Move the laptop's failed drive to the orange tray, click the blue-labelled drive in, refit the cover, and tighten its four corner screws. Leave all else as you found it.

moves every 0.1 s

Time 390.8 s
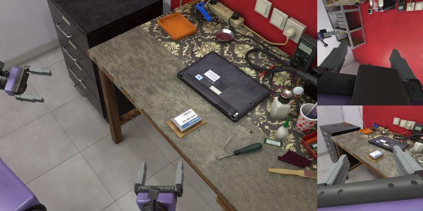C551 R498713375514509599597478488094e450742256 L397726461599507486515470594094e270732427

hold
R500498500 L500499500
R500494500e500495500 L500495500e500495500
R500489500e500489500 L500489500e500489500
R500482500e499481500 L500482500e500481500
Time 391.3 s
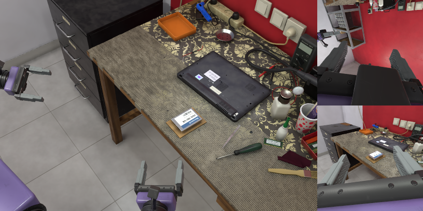C551 R498711375514509599597478488094e450740256 L397725461599507486515470594094e270731427

R500476500e500475500 L500475500e500475500
R500469500e501471500 L500469500e500471500
R500463500e503468500 L500463500e500468501
R500464500e502468500 L500465500e500468501
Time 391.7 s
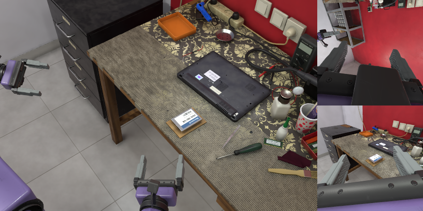C551 R498703375514509599597478488094e450732256 L397716461599507486515470594094e270723427

R500465500e502468500 L500465500e500468501
R500468500e501469500 L500468500e500469500
R500470500e500470500 L500470500e500470500
R500471500e499471500 L500471500e500470500
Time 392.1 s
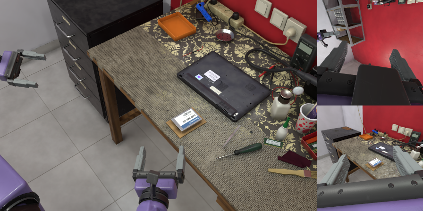C551 R498692375514509599597478488094e451722256 L397706461599507486515470594094e270713427

R500471500e499470500 L500470500e500470500
R500470500e500470500 L500469500e500469500
R500471500e499470500 L500471500e500470499
R500469500e500469500 L500469500e500469500
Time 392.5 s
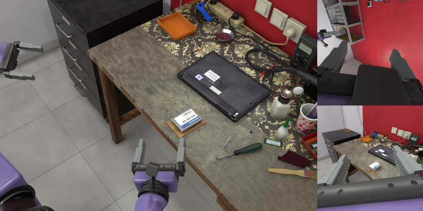C551 R498683375514509599597478488094e450713256 L397697461599507486515470594094e270703427

R500469500e500469500 L500470500e500469499
R500468500e500469500 L500468500e500469500
R500468500e500469500 L500469500e500469500
R500469500e500469500 L500469500e500469500
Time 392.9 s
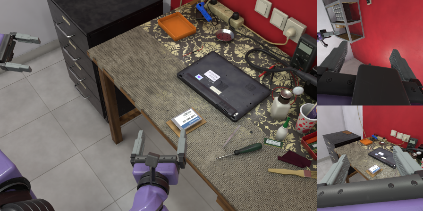C551 R498673375514509599597478488094e450704256 L397687461599507486515470594094e270694427

R500470500e500469500 L500469500e500469500
R500470500e499470500 L500470500e500470500
R500471500e499470500 L500471500e500470499
R500474500e497470499 L500474500e500470499
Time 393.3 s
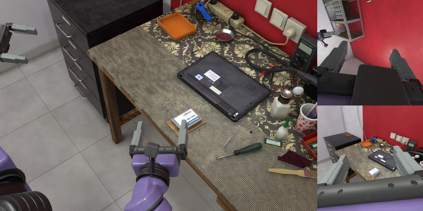C551 R499664375514509599597478488094e450694256 L397678461599507486515470594094e270685427

R500480500e497475499 L499479500e500475498
R500487500e497483499 L500486500e500483499
L500493500e499491499
R500496500
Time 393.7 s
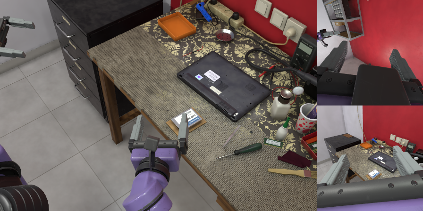C551 R498659375514509599597478488094e449688256 L397673461599507486515470594094e270678427

hold
L500499500
hold
hold
B502500496
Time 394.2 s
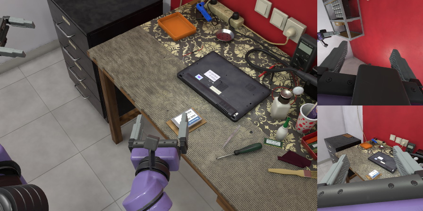C551 R498659375514509599597478488094e450688256 L397672461599507486515470594094e270678427

B507500483
B513500465
R502501500 L503500501 B517499454
B516499457
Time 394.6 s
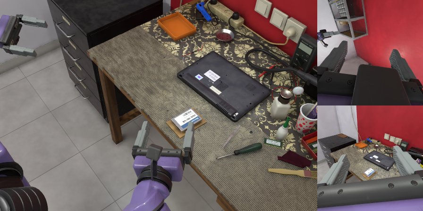C551 R503658368522509597595478480094e445688253 L409672462597507478523470593094e280678438

L502500500 B511500472
B506500491
R496498499 L495499499 B510500500
B519500502
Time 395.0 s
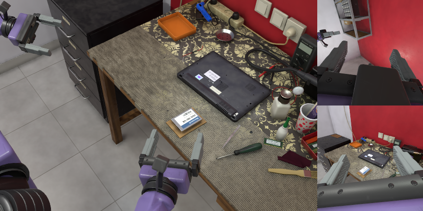C551 R507658363527508596594478475094e443688253 L417672462596507473527470591094e288678445

B531500501
B541500500
B550500500
B557500500
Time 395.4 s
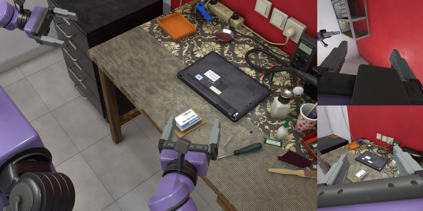C551 R519659375527509596594478476094e455688263 L430672473596507474527470592094e300678455

B563500500
B567500499
B570500499
B572500500
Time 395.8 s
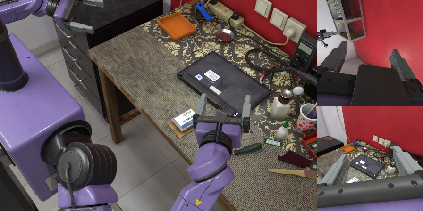C551 R540659392527509596594478475094e476688280 L450672491596507474527470591094e320678473

B571500500
B569500500
L499499499 B564500500
B559500500
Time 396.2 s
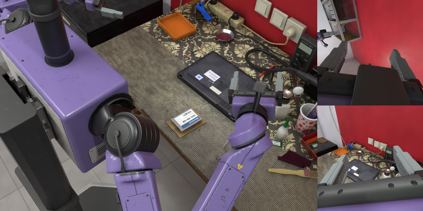C551 R562659411527509596594478476094e497688299 L472673509596507473527470592094e342678492

R499499499 B551500500
B543500500
B533500500
B523500500
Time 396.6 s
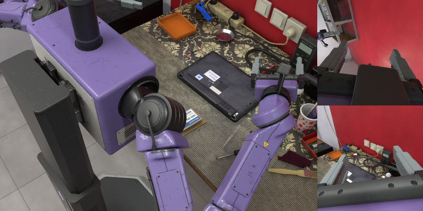C551 R576659423527509596594478476094e512688311 L487673521596507473527471592094e356678504

B512500500
B506500495
B507500482
B513499464
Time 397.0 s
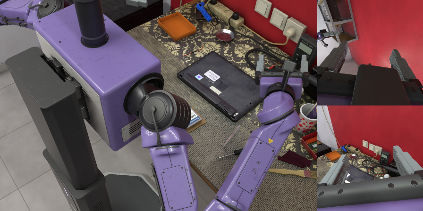C551 R578659424528509596594478475094e513688312 L490672523596507473528470591094e361678508

R503501500 L503501501 B519499448
B523499438
L504501500 B526498432
R500500498 B527498430
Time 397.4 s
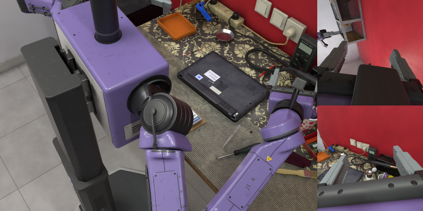C551 R586659406544509589588478458094e502688308 L517673519590507456544470585094e386678526

B525498436
B521499448
B515499461
R498499501 B509499478
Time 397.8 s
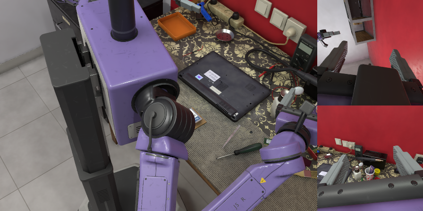C551 R591659390557509582581478446094e492688306 L539672512582507443556470577094e412678540

L497499501
R498499502 L496499501
hold
R500500501
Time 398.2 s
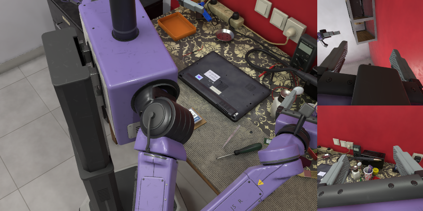C551 R590659387559509580580478444094e491688306 L541672511581507441558470576094e414678541

hold
hold
hold
hold
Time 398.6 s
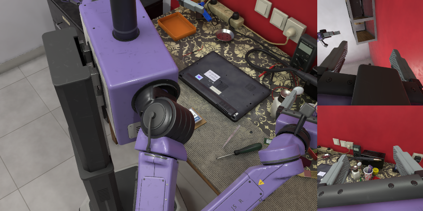C551 R591659388559509580580478444094e491688306 L541672511581507441558470576094e414678540

B500500500
L502497502498499499500
L503493507496496497500e499501498
L506488513492493495500e498500498
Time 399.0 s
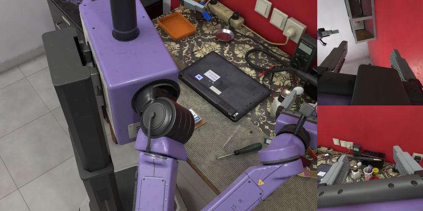C551 R591659388559509580580478444094e491688306 L542671512582504443556471578094e414678540

L508484522489489494500e496500497
L510483531485485493500e496500496
L512484543482480493500e495501495
L513490556480474495500e493501494
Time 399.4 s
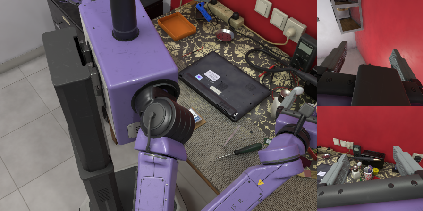C551 R591659388559509580580478444094e491688306 L545666522590490457541481589094e412678539

L511500568479469499500e492502492
L508515578478465505500e491502491
L502534583477463512500e491502490
L494556581475463520500e491500490
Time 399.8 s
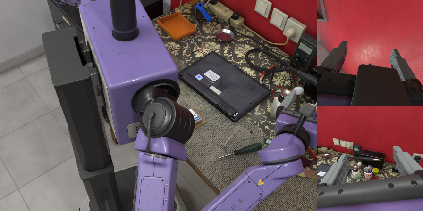C551 R591659388559509580580478444094e491688306 L548670545599489494507504600094e410678537

L485579572474466529500e490501489
L474596556473473536500e490502488
L469598535478483539500e491501490
L470581516489494536500e494503492
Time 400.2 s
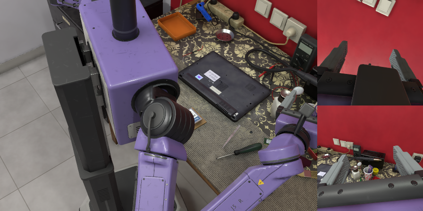C551 R591659388559509580580478444094e491688306 L542694562596521520475525594094e407678534

L475557505500504530500e497503495
L480540499507511524500e499505496
L484530494510517520500e500505498
L486524489510520516500e500505498
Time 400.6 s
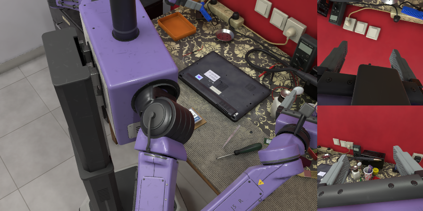C551 R591659388559509580580478444094e491688306 L534711562586549513477514596094e406680532

L487519486509522513500e501504499
L488514483507523510500e500504498
L490510481506523507500e501504499
L491506481505522504500e501504499
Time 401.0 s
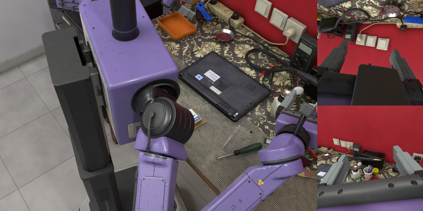C551 R591659388559509580580478444094e491688306 L531715557582557498500505600094e406681532

L493503481504520502500
L494500484503518500500
L495499486502515499500
L496498489502512499500
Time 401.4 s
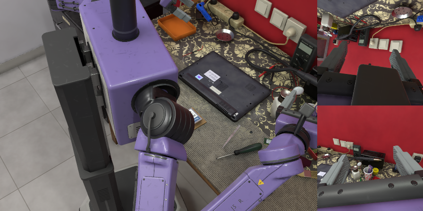C551 R591659388559509580580478444094e491688306 L529716552580558484518501598094e406682531

L497499492501508499500
L499499496501505499500
hold
hold
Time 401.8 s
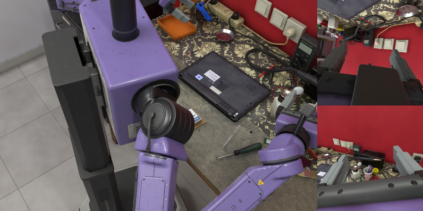C551 R591659388559509580580478444094e491688306 L528715551580557480524500597094e406682531

hold
hold
R515522501498504505460 L497512492500500500460
R530543503496508510460 L495524485500499500460
R542562508495512515470 L492534478500499500460
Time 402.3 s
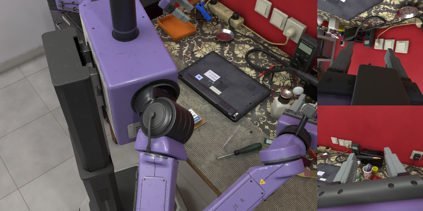C551 R594663388561512578579480442054e493686304 L528718549580557480524500597055e406682530

R544569513495514516500 L492536477500499500485
R541568520495514516500 L494527483
R535564526495514515500 L496516490
R528560534495513514500
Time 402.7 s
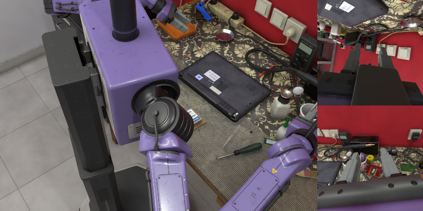C551 R607684393568527568573490432044e507674301 L526727543580557481523500597040e403684526

R521557539496513513500
R513552541496513511500 L500501500
R505545535496512509500
R498538530496511507500
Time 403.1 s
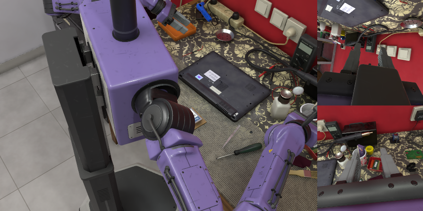C551 R612701406571540558565496424044e528666304 L526728543580557481523500597040e403684526

R493535528497511506500 L500500500
R484539534498511507500
R475546542498512509500
R464552545498513510500
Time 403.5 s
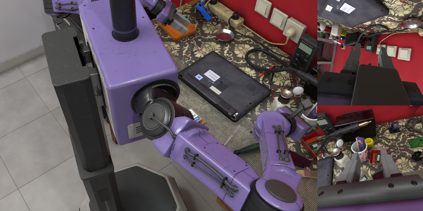C551 R609713415574547547555497416044e549646318 L526728543580557481523500597040e403684526

R455556542497514511500
R446556531497517512500
R440556518496520514500
R438557504496518512500
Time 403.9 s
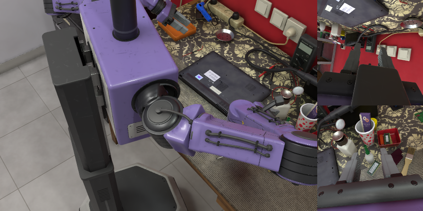C551 R594730426575558533540500408044e567646343 L526728543580557481523500597040e403684526

R440558493496514509500
R449562486
R461562483
R475549486
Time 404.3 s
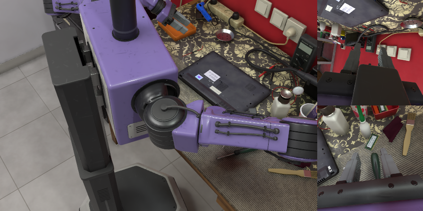C551 R578749423574564522529500404044e573658359 L526728543580557481523500597040e403684526

R486529491
hold
hold
hold
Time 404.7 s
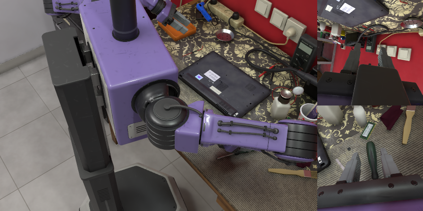C551 R574756421573564522528500404044e573663362 L526728543580557481523500597040e403684526

hold
R500515499
R499529499500499500500
R499535499
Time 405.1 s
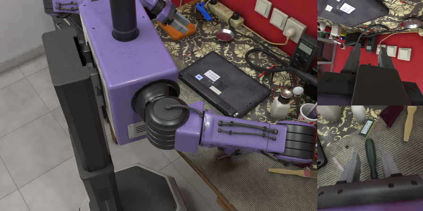C551 R574759421573564522529500404044e573665363 L526728543580557481523500597040e403684526

R499530499
R499522500
R499515500
R499509500
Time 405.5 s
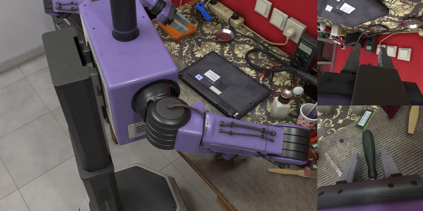C551 R574768421573564522529500404043e572671365 L526728543580557481523500597040e403684526

R500505500
hold
hold
hold
R500503500500500501460
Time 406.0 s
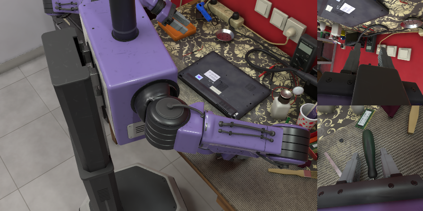C551 R574768421574564523529500404043e572672365 L525728543580557481523500597040e403684526

R500502500500500501460
R500502500500500501460
R501502500500500501479
hold
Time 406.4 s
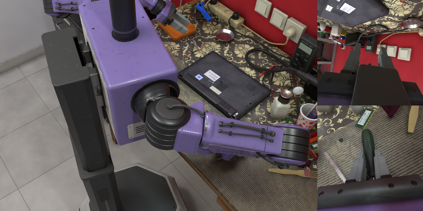C551 R574768420574564522529500404021e572672365 L525728543580557481523500597040e403684526

hold
hold
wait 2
R501496501 L513496487494504514500
R501488501 L525490474488507529500
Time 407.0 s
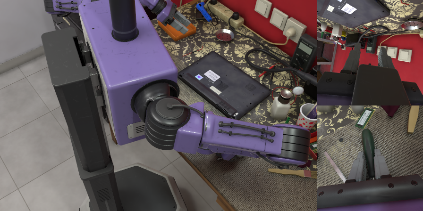C551 R574768420573564523529500404021e572672365 L527727542576561478525504597040e404683528

R501473501 L534485464484508542500
R501460504500499500500e503468494 L537483460483506549500
R499449517501493500500e502462492 L537481457483504552500
R497445534502485500500 L538478454481502553500
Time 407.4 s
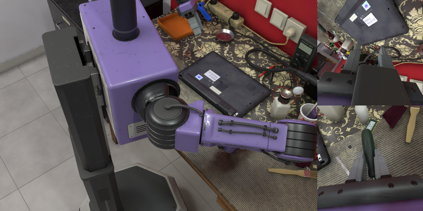C551 R574758422572565524531501405021e573664362 L537723531543582461524531592040e430667553

R496448552504470499500 L541479448476500550500
R494454565507455497500 L546481442470500544500
R484457571510444494500 L549487435463502531500
R473457572513439491500 L549494433457505518500
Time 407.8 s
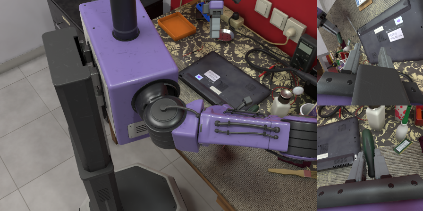C551 R572741443555559558570505429021e572653357 L552717513498574433499567574040e470649559

R466455574517438487500 L542502438453510507500
R467457572519442485500 L533508445453513500500
R477470553514457488500 L526511445464511497500
R488484529 L522511444477507497500
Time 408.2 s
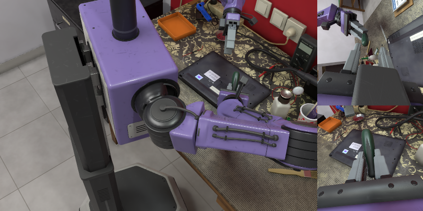C551 R563729463519541589598501478021e571653352 L562719495486538409503592538040e493659552

L515508455
R497498502 L507505472
hold
hold
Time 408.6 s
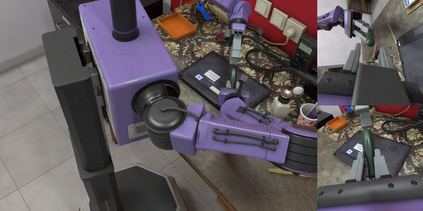C551 R562728464515539591599500484021e571654351 L565720486485533407505595532040e500664548

hold
hold
R500500499501500500500 L496508479499501499500
R500500499 L492515460498501499500
